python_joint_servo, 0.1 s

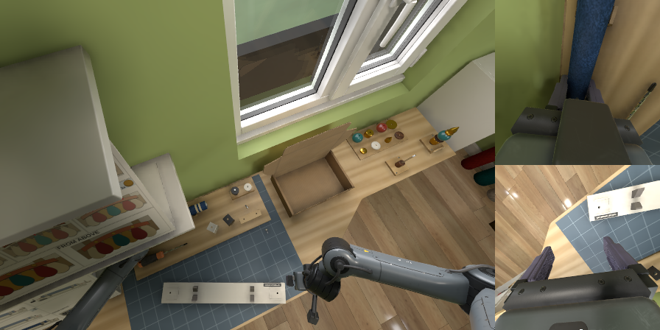R joints 20 50 -82 123 -70 -55 150, 118 -190 162, -11 0 -99, 0 100 0, 94. L joints -16 33 -23 90 -10 -50 -23, 331 334 40, 29 12 -95, -87 -37 -31, 37. Torso joints 720. Base. Head 0 69. Camera 216 0 987, 36 0 -93, 0 -100 0
right.servo_j([0.355, 0.864, -1.430, 2.150, -1.223, -0.964, 2.620])
right.gripper.move(0.094)
left.servo_j([-0.278, 0.571, -0.398, 1.565, -0.180, -0.871, -0.404])
left.gripper.move(0.037)
torso.move(0.720)
base.move(0.000, 0.000, 0.000)
head.move(0.001, 1.200)

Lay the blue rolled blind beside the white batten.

left.gripper.move(0.028)
head.move(-0.001, 1.199)
